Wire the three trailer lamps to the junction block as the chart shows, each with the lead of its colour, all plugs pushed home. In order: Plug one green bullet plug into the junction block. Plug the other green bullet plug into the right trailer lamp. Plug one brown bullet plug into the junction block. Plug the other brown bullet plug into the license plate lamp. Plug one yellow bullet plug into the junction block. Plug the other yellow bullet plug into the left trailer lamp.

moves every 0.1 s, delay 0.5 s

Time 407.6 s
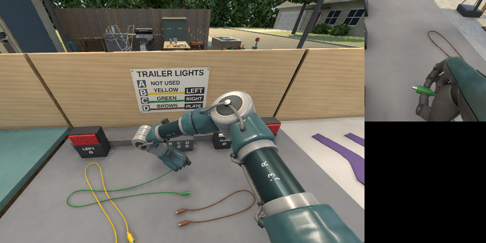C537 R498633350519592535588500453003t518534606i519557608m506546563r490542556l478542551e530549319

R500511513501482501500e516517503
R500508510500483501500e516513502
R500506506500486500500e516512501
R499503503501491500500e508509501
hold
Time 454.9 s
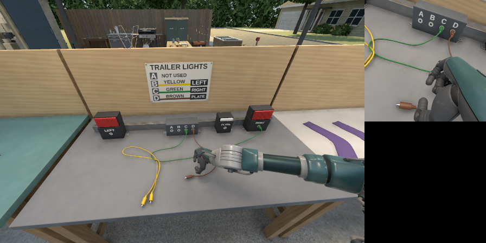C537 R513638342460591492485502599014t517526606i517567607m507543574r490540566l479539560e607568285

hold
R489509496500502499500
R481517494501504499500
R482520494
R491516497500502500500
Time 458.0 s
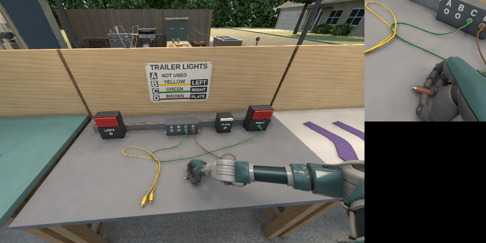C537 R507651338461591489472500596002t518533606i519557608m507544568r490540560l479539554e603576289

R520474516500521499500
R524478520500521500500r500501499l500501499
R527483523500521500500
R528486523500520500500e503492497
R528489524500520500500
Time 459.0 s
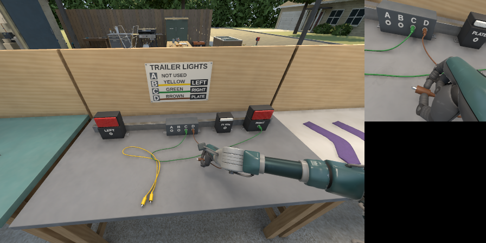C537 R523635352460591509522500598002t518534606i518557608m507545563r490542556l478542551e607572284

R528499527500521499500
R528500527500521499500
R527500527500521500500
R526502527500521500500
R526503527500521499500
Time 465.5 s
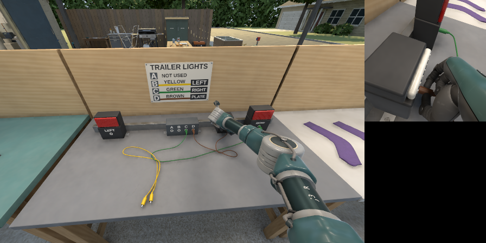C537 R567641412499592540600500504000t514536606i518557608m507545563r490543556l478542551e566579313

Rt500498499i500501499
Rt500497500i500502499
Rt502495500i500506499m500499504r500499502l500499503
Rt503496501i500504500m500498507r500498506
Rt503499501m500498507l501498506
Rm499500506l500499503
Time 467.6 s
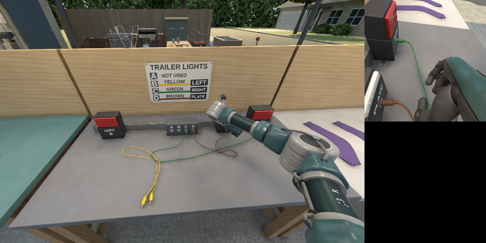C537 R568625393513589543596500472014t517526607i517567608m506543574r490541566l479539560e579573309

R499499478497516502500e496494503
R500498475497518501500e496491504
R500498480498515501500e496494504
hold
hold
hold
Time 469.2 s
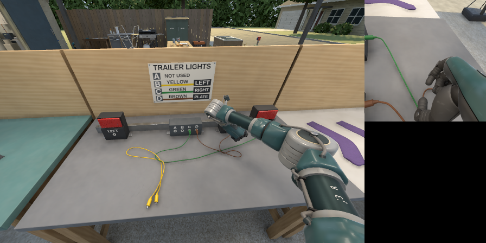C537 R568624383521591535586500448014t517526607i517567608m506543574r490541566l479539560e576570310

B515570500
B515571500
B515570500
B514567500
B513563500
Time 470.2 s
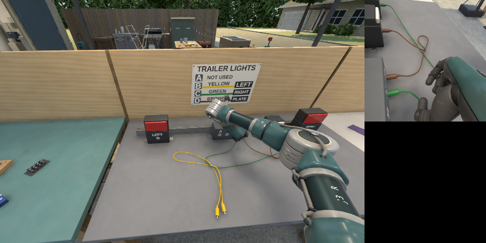C537 R569624383521591535585500448014t517526607i517567608m506543574r490541566l479539560e578570309

B503514499
hold
hold
hold
hold
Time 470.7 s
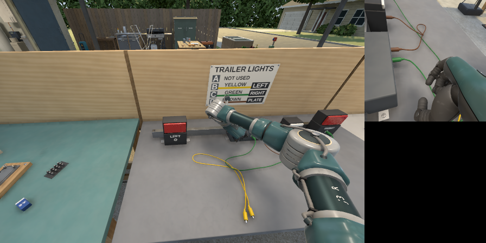C537 R570624383521591535585500448014t517526607i517567608m506543574r490541566l479539560e579570309

hold
hold
hold
hold
R499499495500508500500e493496504
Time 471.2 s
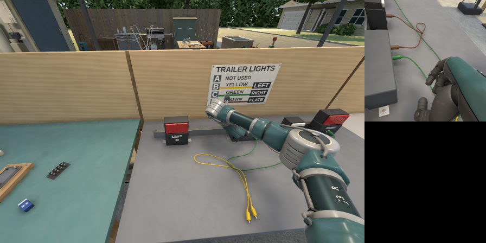C537 R569624383521591535586500448014t517526607i517567608m506543574r490541566l479539560e577570310

R497500491500516500500e487492507
R496499485500521500500e487489507
R497500480499521500500e491489505
R499499478499521500500e495489502
R499500477500521500500e496491503
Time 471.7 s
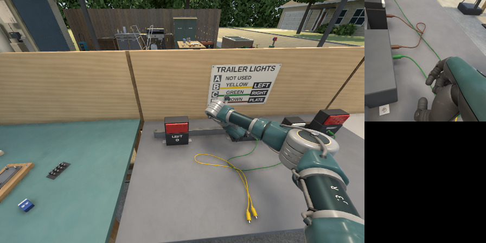C537 R569625382522591534584500445014t517526607i517567608m506543574r490541566l479539560e577570310

R498500477500521500500e498491501
R498501477499521500500e498492501
R499500477499521500500e500491500
R499500477499521500500e502493500
R499501477499520500500e504495499
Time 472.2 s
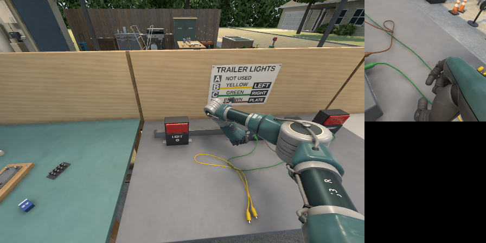C537 R569625373533591524558501419014t517526607i517567608m506543574r490541566l479539560e574564312

R499502477500520500500
R499502477500521500500
R499502477499521501500
R499501477499521501500
R499502477500521500500
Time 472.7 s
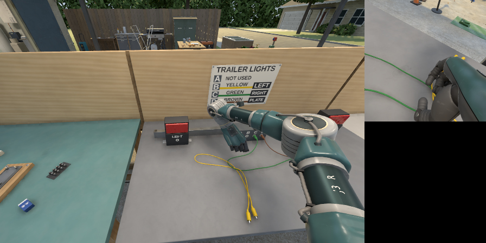C537 R569626361540591510525500403014t517526607i517567608m506543574r490541566l479539560e575560312

R499502477500521500500
R499502477500521500500
R500503477500521500500
R500503477499520500500
R500503478499520501500
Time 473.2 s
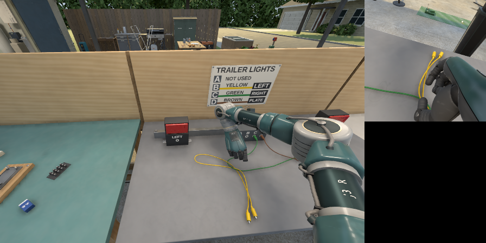C537 R568627349540591495488500401014t517526607i517567608m506543574r490541566l479539560e582562308

R500503478500521501500
R501504477500521500500
R501504477500521500500
R500504478500521500500
R500505478500521500500
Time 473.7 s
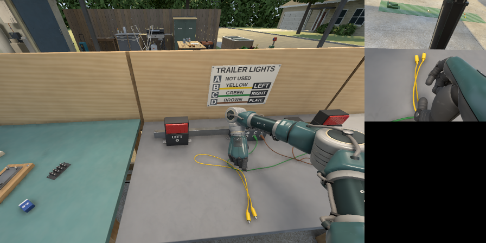C537 R568629338536591481453500412014t517526607i517567608m506543574r490541566l479539560e591564301

R500505478500521500500
R501506478500521501500
R501507478500521501500
R501508478500521500500
R501509479500521500500
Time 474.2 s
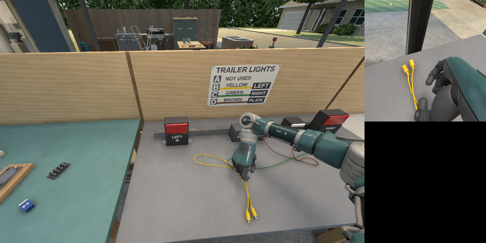C537 R568632326527591469424500435014t517526607i517567608m506543574r490541566l479539560e603565290

R501510480500520500500
R501513482500520500500e513489477
R500514484500520500500e510488480
R500512491500519500500e508495482
R500510494500516501500e506502485
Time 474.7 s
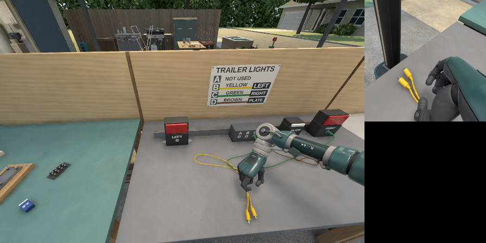C537 R568636315514591462405500467014t517526607i517567608m506543574r490541566l479539560e613566275

R500506498
R500502499501503500500
hold
R499499499
hold
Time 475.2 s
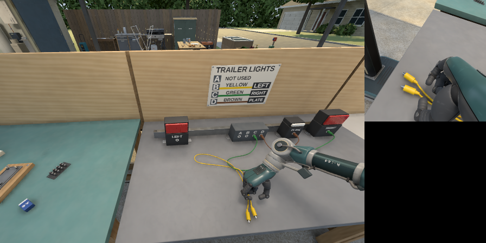C537 R568642309500591459400500500014t517526607i517567608m506543574r490541566l479539560e618562265

hold
R499499498
hold
hold
R500499499
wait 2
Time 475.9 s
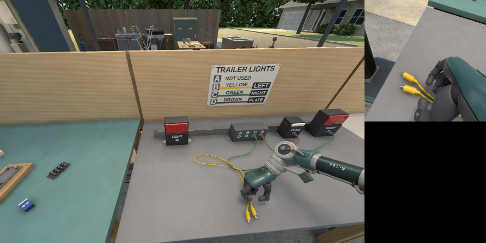C537 R568643309499591460400500503014t517526607i517567608m506543574r490541566l479539560e618562264

R496509487500497500500
R495517477499495500500
R497519479499495500500
R502514490500498500500
R508509498
R513506499
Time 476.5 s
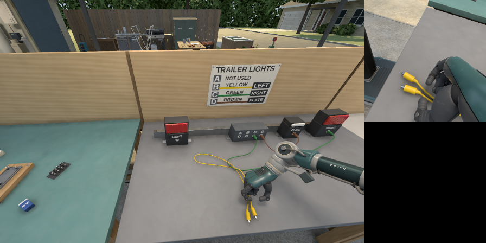C537 R568643309499591460400500503014t517526607i517567608m506543574r490541566l479539560e618562264

R511506499
R506507499
hold
Ri500501500
hold
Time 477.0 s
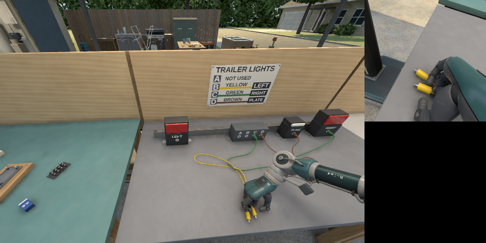C537 R570650302501591459400500497014t517526607i517567608m506543574r490541566l479539560e618564263

hold
R499500498
R499499498t500502501i500498500
Rt500504501i500495500
R499499498t500504500
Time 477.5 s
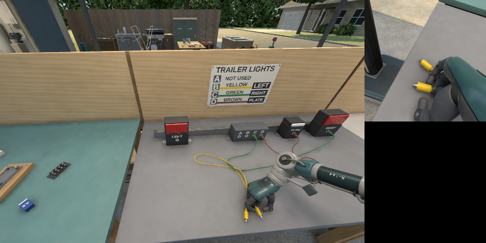C537 R572652303501591459400500497014t517527606i517567608m506543574r490541566l479539560e618564263

Rt500503500i501495500
Rt500502500i501495500
Rt500502500i501495500
Rt500502500i500495500
Rt500501500i500499500
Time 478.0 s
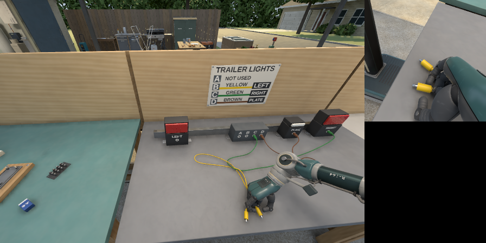C537 R572651303501591459400500497010t518529606i518565608m506543574r490541566l479539560e618564263

Rt500502499i500497499r500500499l500500499
Rt501504498i501495498m500500497r500500497l501500497
hold
Ri501495498m500500497r500500497l501501497
Rt500504498m500500497r500500497l501500497
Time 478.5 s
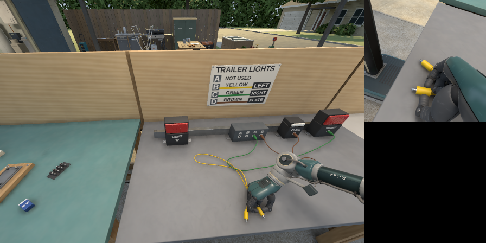C537 R572651302501591459400500497004t517532607i518559608m506543574r490541566l479539560e618564263

Rm500500497l500500498
Rm500500497r500500497l500500498
hold
Rm500500497r500501498l500501498
R499498499500499500500t500506498i501494497m500501498
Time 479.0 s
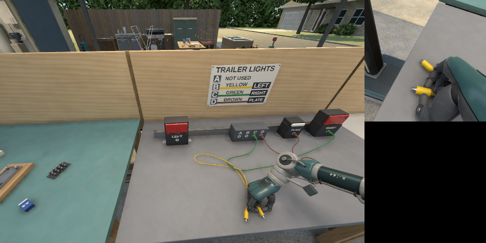C537 R572651302501591459400500497002t518533606i519557608m507544570r490541562l479539556e618564263

R499495499500496500500t500507497i501492496m500501498r500501498l500501499
R499490500500491500500m500501498l500501499
R499485502500486501500t501508496r499501498l500501499
R500482506500482501500l500501499
R501482509500480501500
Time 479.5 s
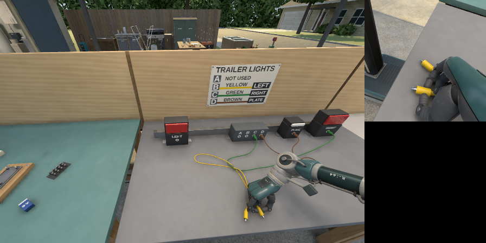C537 R572651302501591459400500497002t518533606i519558608m507544566r490541559l479540553e618564263

R502483511500479501500
R503485513500480501500
R503487515499480501500e487494527
R503489516499480501500
R504490517499480501500
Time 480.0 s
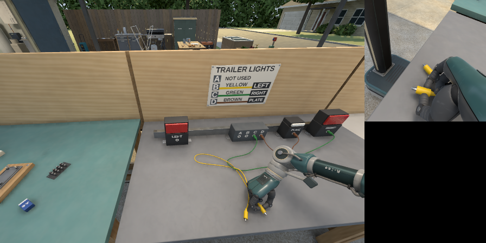C537 R573645304509591460403498476002t518534606i518557608m507545563r490542556l478541551e616563268

R504491517500480501500
R504492517500480500500
R504493517499479500500
R505495517499479500500
R505495518499480501500
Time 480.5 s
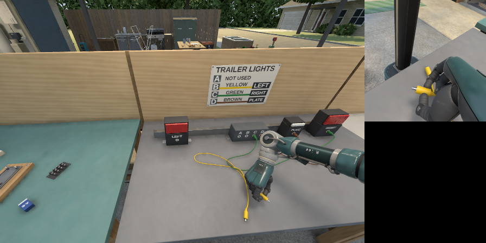C537 R575638312520591464418496443002t518534606i518557608m507545563r490542556l478542551e610561281

R505496518499480501500
R504496518499480500500
R504497517499480500500
R504497517499480500500
R505497518499480500500
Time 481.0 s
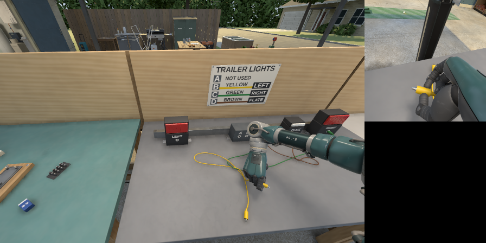C537 R579635321529591471441494420002t518534606i518557608m507545563r490542556l478542551e604560289

R505497518499480500500e484495513
R505498518500480500500
R505499518500480499500
R505499518499480499500
R505499518499480500500
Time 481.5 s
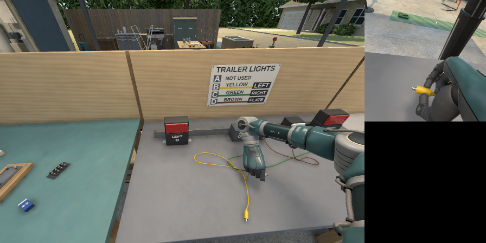C537 R582633332537591482476490403002t518534606i518557608m507545563r490542556l478542551e594560299

R505499518499480500500
R505500518500479499500
R505500518500479499500
R505500518499480499500
R505500518499480499500
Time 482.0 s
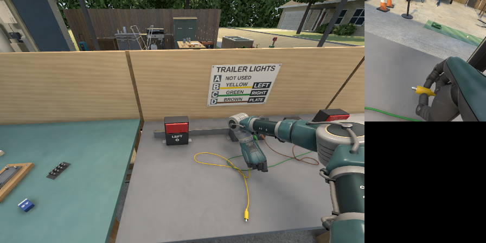C537 R586633342541591494511488401002t518534606i518557608m507545563r490542556l478542551e588558304

R505501518499480499500
R505502517500480500500
R505502518500480499500
R505502518500480499500
R505502518500480499500
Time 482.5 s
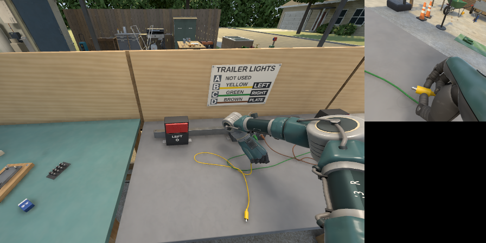C537 R589633353541591507545486412002t518534606i518557608m507545563r490542556l478542551e584557306

R505502518500480499500
R505503518500480499500
R505503518500480499500e509507494
R505504517500480499500e511513494
R505505517500480498500e511510492
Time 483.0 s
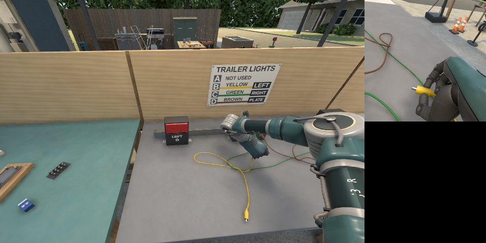C537 R592634363537591519573484434002t518534606i518557608m507545563r490542556l478542551e584555306

R504505518500480498500e509510494
R503506518500480498500e510510493
R503507516501480499500e510507493
R502508514501480499500e509504494
R501505510501483499500e508501494
